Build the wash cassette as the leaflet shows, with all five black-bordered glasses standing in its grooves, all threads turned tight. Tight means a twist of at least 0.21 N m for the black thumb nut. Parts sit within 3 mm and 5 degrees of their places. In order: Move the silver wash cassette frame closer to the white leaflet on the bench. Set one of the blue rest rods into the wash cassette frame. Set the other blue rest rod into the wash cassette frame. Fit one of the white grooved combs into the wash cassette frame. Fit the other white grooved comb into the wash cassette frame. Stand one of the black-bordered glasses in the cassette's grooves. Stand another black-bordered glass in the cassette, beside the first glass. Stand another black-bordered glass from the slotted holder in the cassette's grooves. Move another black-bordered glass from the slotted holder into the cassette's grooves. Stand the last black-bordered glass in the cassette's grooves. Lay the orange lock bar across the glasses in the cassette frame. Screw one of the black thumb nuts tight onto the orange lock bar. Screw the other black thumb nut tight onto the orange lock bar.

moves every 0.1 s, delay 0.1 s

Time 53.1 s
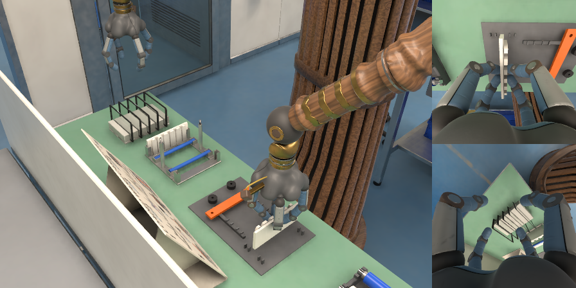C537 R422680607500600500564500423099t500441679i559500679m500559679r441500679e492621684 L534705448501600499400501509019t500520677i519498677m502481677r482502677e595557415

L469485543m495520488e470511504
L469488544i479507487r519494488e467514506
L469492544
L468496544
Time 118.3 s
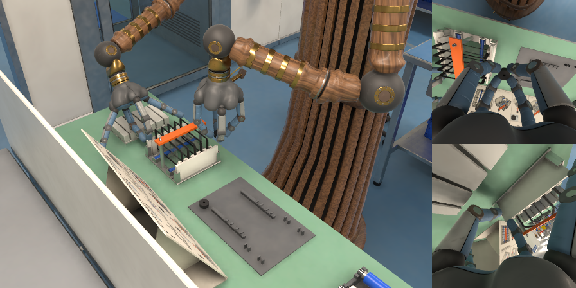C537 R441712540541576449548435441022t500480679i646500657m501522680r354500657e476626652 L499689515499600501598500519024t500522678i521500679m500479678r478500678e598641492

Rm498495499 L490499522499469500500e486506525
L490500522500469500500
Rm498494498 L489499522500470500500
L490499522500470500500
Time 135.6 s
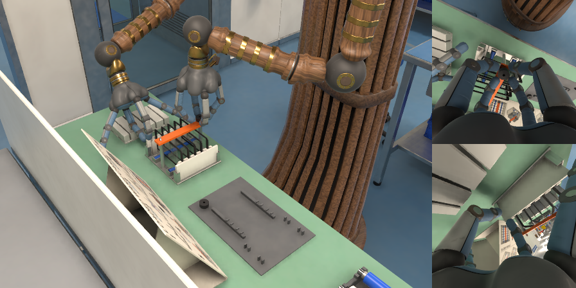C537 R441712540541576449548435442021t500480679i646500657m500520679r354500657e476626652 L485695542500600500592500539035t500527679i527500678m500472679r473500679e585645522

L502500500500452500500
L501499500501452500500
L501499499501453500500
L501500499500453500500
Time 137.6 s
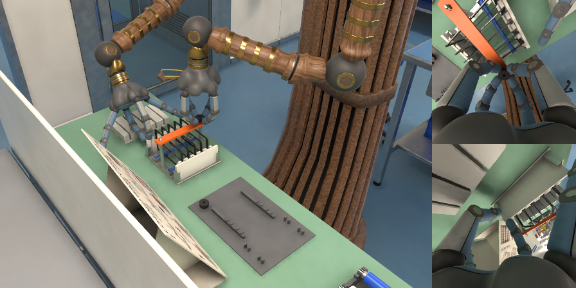C537 R441712540541576449548435442020t500480679i646500657m500520679r354500657e476626652 L485695542500600500431500572024t500522678i522500678m500478677r478501678e585645522

L501498499500548500500i494501497m501505498
L502498499500548500500t500496498
L502499500500548500500e500500504
L501499500500548500500m500504498
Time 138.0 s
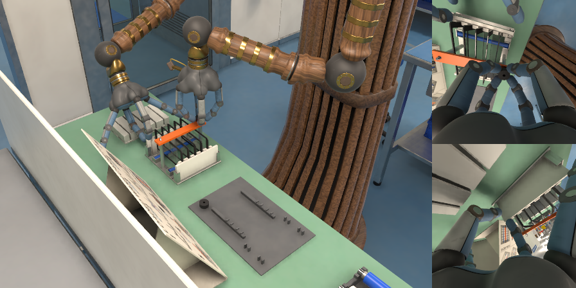C537 R441712540541576449548435442020t500480679i646500657m500520679r354500657e476626652 L485695542500600500495500600023t500522678i522500677m500479677r478501677e585645522

L501498499500547500500r505500498
L502499500500547500500
Rm499492496 L502499500500548500500
L501499499500548500500
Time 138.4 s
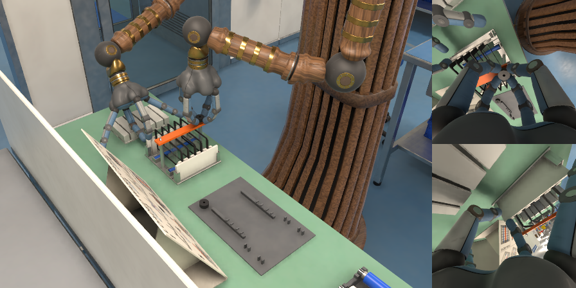C537 R441712540541576449548435442020t500480679i646500657m500520679r354500657e476626652 L485695542500600500563500578023t500522678i522500677m500479677r479501678e585645522

L501499499500548500500e500501504
L502499499500547500500
L502499499500547500500
L502499500500548500500e500500503
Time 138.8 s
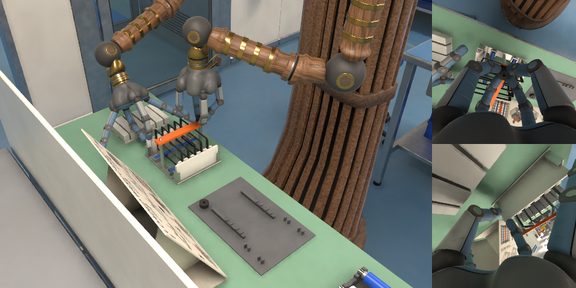C537 R441712540541576449548435442020t500480679i646500657m500520679r354500657e476626652 L485695542500600500599500516023t500522678i522500678m500478677r479501678e585645522

L502499499500548501500i494502497
L501499499500547501500
L501499500500547500500m501505498e499500508
L502499500500548500500
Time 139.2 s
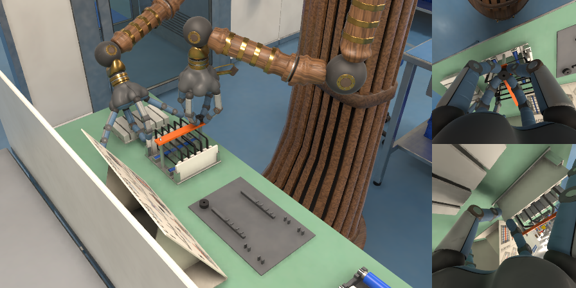C537 R441712540541576449548435442020t500480679i646500657m500520679r354500657e476626652 L485695542499600500585501447023t500521677i522500677m500478677r479500678e585645520

L502499499499548500500
L502499499499548500500e499500505
L502499499500547500500r506500497
Rm498491496 L502499499500547500500
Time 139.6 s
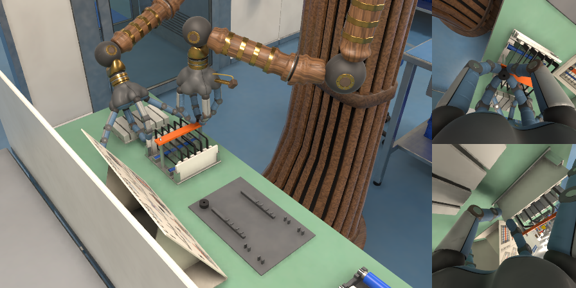C537 R441712540541576449548435442020t500480679i646500657m500520679r354500657e476626652 L485695542500600500528500404023t500521677i521500677m500478678r479500678e585645521

L502499499500548501500e499500501
L502499499500548501500
L501499499500548500500
L501499500500549500500m501504498
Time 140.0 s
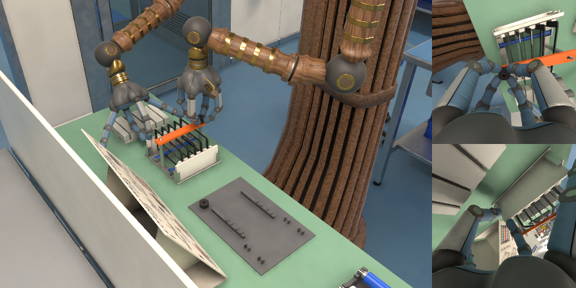C537 R441712540541576449548435442020t500480679i646500657m500520679r354500657e476626652 L485695542500600501457500410023t500521677i521500677m500478678r478500678e585645520

L502499500500550501500
L502499499500552501500t500496498
Rm499491496 L501499499500552500500t500497499i496501498m500503499r504500498
L501499499500544500500t500499499i499500499m500501499r502500499
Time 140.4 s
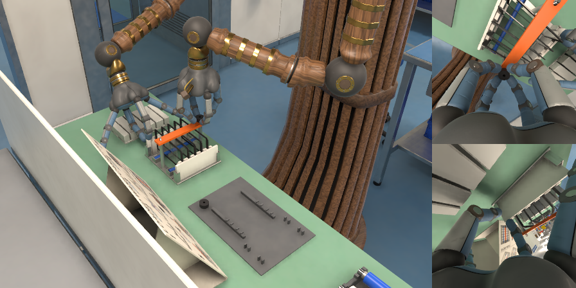C537 R441712540541576449548435442020t500480679i646500657m500520679r354500657e476626652 L485696542500600500406500465023t500522678i521500677m500479677r479501678e584645514

L501499499500533501500t500501500i501500500m500499500r499500500e490494470
Rm499490496 L502499499500518501500t500501500i501500500m500499500r499500500
L502499499500503500500t500502500i502500500m501498500r498500500
L501499500501487500500t500502500i503500500m501498500e496498494
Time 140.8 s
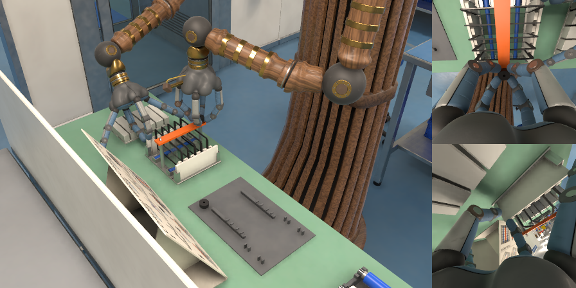C537 R441712540541576449548435442020t500480679i646500657m500520679r354500657e476626652 L485695542500600500401500515026t500523678i522500677m499477678r477501678e580643503

L501500500501474500500i502500500e496498492
L501500499500460500500t500502500i502500500m500498500r498499500
L502500500500450500500i502500501m500498501
L502499501500447500500r498500501
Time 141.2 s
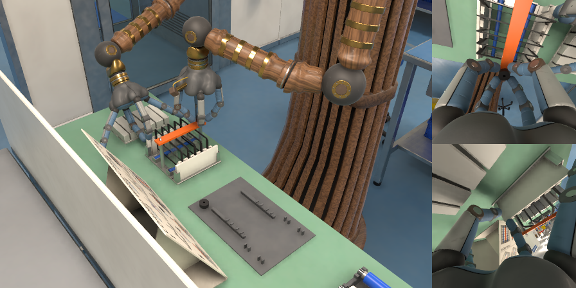C537 R441712540541576449548435442020t500480679i646500657m500520679r354500657e476626652 L485695542500600500402500478030t500525678i525500677m500475678r475501678e580643504

Rm498491495 L502499500500447500500t500501501i502500501m500498501
L502500500500449500500t500501501r498500501
R501502499 L501500499500451500500t500501501
R501502499 L501500499500453500500
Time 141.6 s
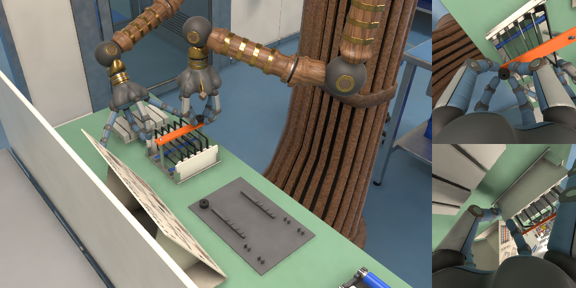C537 R441712540541576449548435442020t500480679i646500657m499520679r354500657e476626652 L485695542500600501448500415034t500527679i527500678m500473679r473501679e584645517

R501503500m499491496 L502500499500453500500
L502499500500452500500
L502499500500452499500
L502500500500453499500
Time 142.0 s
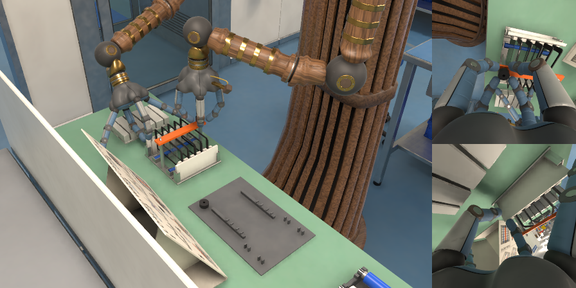C537 R441712540541576449548435442020t500480679i646500657m500520678r354500657e476626651 L485695542499600500518501402035t500527679i527500678m500473679r472500679e585645519

L501500499500453500500
L501500499500452500500
L502500499500452500500e501500507
L502499500500453500500
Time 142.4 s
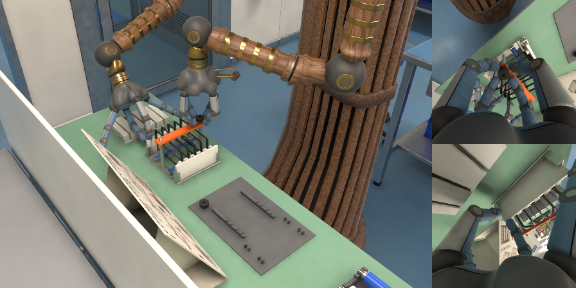C537 R441712540541576449548435442020t500480679i646500657m500520679r354500657e476626651 L485695542500600500579500438035t500527679i527500678m500473679r472500679e585645521

L501499499500453500500
L502500500501453500500
L502500500500452500500
L501499499500452500500
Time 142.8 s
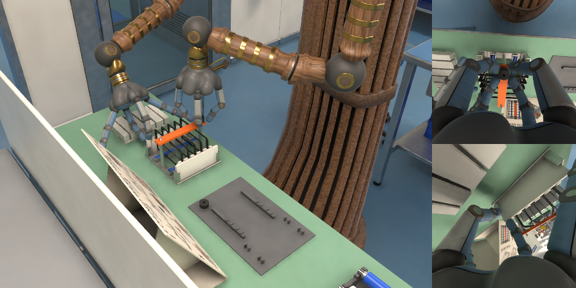C537 R441712540541576449548435442020t500480679i646500657m500520679r354500657e476626651 L485695542500600500600500506035t500527679i527500678m500473679r472500679e585645521

Rm498491496 L501499499500452500500
L501500500500453500500
L502500500500453500500
L502500500501452501500
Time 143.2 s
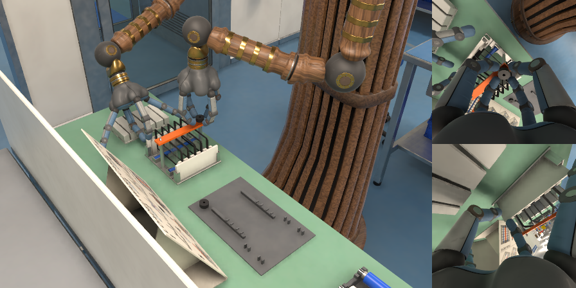C537 R441712540541576449548435442020t500480679i646500657m500520679r354500657e476626651 L485695542500600500571500571035t500527679i527500678m500473679r472500679e585645522

L501499499500452501500
L501499499500453500500e500500508
L502500500501453500500
Rm498491497 L501500500500452500500
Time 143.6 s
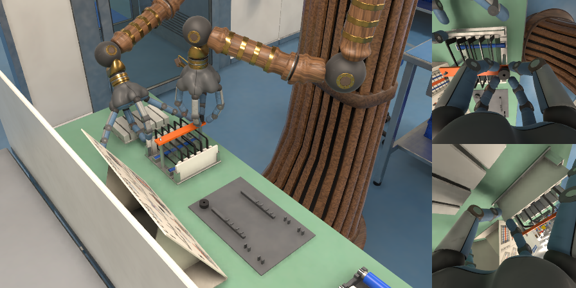C537 R441712540541576449548435442020t500480679i646500657m500520679r354500657e476626651 L485695542500600500506500600035t500527679i527500678m500473679r472500679e585645522

L501499500500452500500
L501499500500453500500t500499500r501500500
R502502500 L502500499500457500500t500494500i495500501m500506500r507500500
L502500500500464500500t500489500i489500501m500511500r512500500
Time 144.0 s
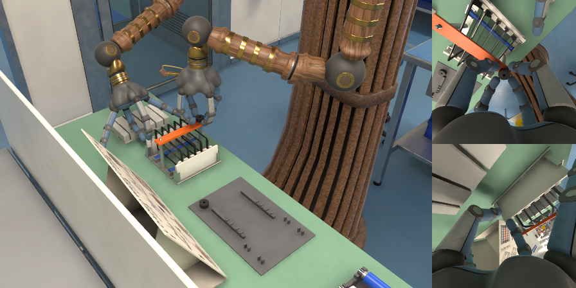C537 R441712540541576449548435442020t500480679i646500657m500520679r354500657e476626651 L485695542500600500438500578034t500527679i527500678m500473679r472500679e585645523

L501500499500477501500t500497499i496500499m500504499r505500498
Rm499491496 L501499499500491501500t500495497i493500495m500507496r508500495
L502500499500498500500t500495496i493500494m499508494r508500494
Lm499507496
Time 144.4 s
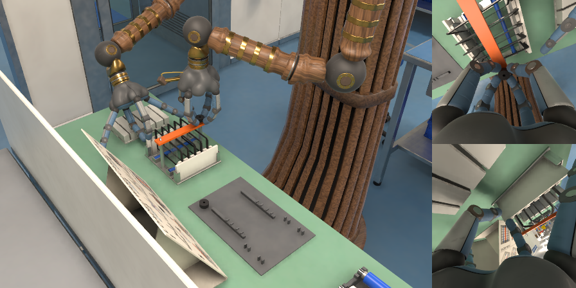C537 R441712540541576449548435442020t500480679i646500657m500519679r354500657e476626652 L485695542500600500414500551024t500522679i522500679m501478679r478500679e585645522

Rm499492496 Li495500497r507500496
hold
Rm499492495
L502498499r507501497
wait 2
Rm499492496 L502498499500513500500
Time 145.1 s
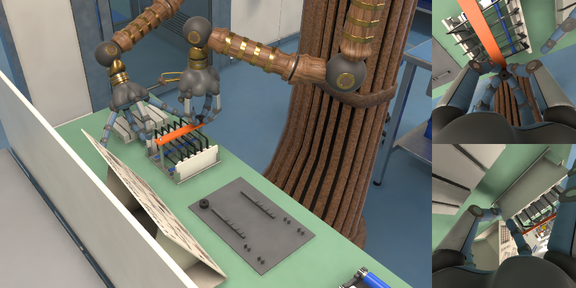C537 R441712540541576449548435441020t500480679i646500657m500519678r354500657e476626652 L485696542500600500414500551023t500522678i522500677m500479678r479500678e585645522

L502498499500527500500
L502498499500537500500e500500506
L502498499500544500500
Rm499492497 L502498499500548500500
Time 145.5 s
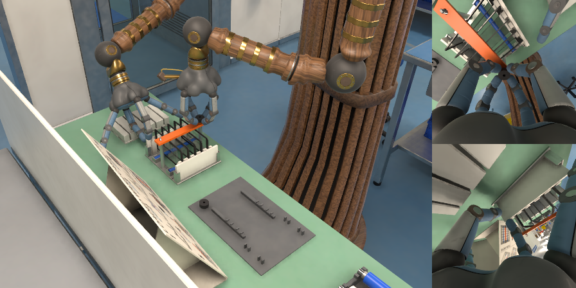C537 R441712540541576449548435441020t500480679i646500657m500520678r354500657e476626652 L485696542500600500436500577023t500522679i522500678m500479678r479501678e585645522

L502498500500549500500
L502498500500548500500
L502498500500548500500
L501498500500548501500
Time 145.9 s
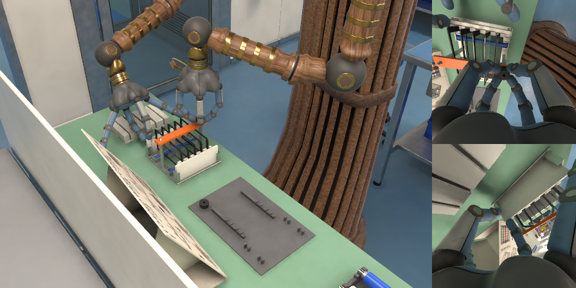C537 R441712540541576449548435441020t500480679i646500657m500519679r354500657e476626652 L485696542500600500504500600023t500522678i522500678m500479678r479501678e585645521

L501498500500548501500i495501498m500506497e500500504
Rm498493497 L502498499500548500500
L501498499500548500500
R501502500 L501498500500548500500
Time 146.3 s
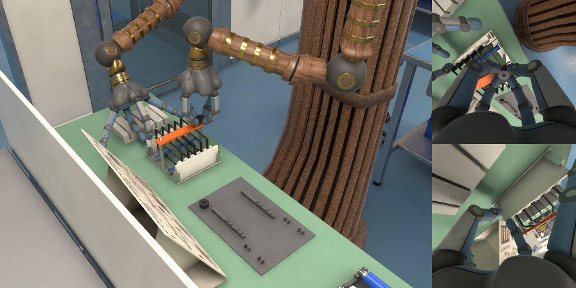C537 R441712540541576449548435441020t500480679i646500657m500519679r354500657e476626652 L485696542499600500563500578023t500522678i522500678m500479678r479501678e586645521

L502498500500547500500
L502498500500547500500
L502498499500548500500
L502498499500548501500e500500502
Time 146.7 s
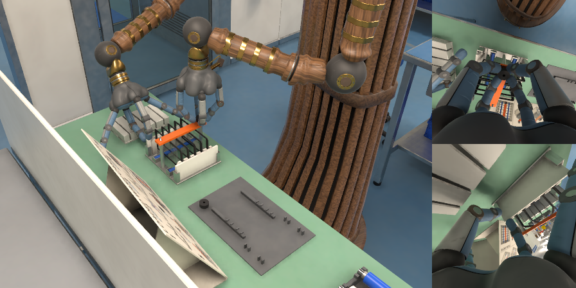C537 R441712540541576449548435441020t500480679i646500657m501519679r354500657e476626652 L485696542500600501600500508023t500521678i522500678m500479678r479501678e585645521

L502498499500548501500
L502498500499548500500
L502499500499548500500
Rm497494497 L502498500500548500500
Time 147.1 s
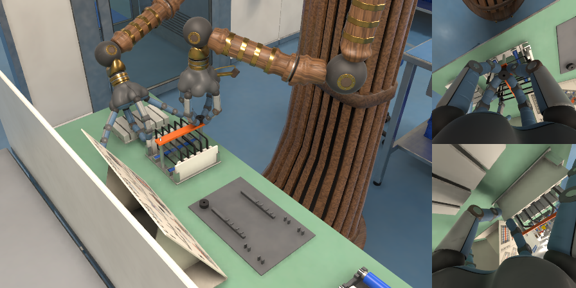C537 R441712540541576449548435441020t500480679i646500657m500519679r354500657e476626652 L485696542500600501584501446023t500521678i522500678m500479678r479501678e585645520

L501498500500548500500t500494497i496502499m501507497r508500496
L501499500500548500500e498500499
L502498500500549501500e498500495
L502498499500550501500
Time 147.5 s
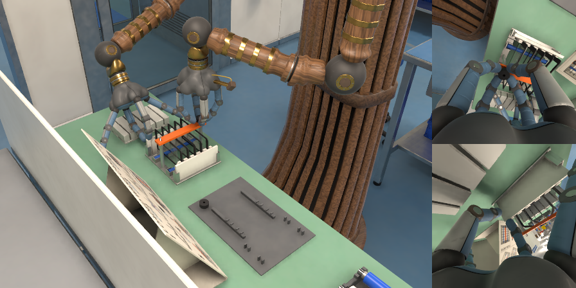C537 R441712540541576449548435441020t500480679i646500657m500519679r354500657e476626652 L485696542500600500518500402023t500521678i522500678m500479678r479501678e584645519

L502499499500552500500
L502499500500554500500
L502499499500555500500e484491453
L502499499500555500500
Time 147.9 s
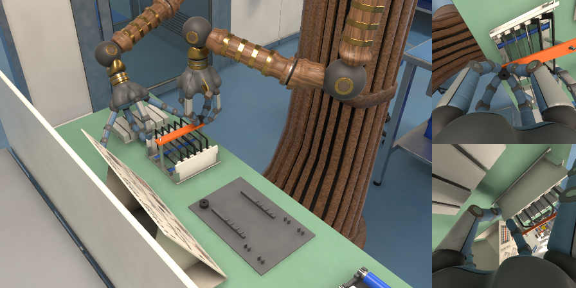C537 R441712540541576449548435441020t500480679i646500657m500520679r354500657e476626652 L485696542500600500443500418023t500522678i522501679m500479678r479501679e582644509

L502499499501555500500e477483449
L501499499501553500500t500496498i497501499m501504498r505500498
Rm497494498 L501498500501543500500t500499499i499500499m500501499r501500499e479482462
L501498500501531500500t500501500i501500500m500499500r499500500
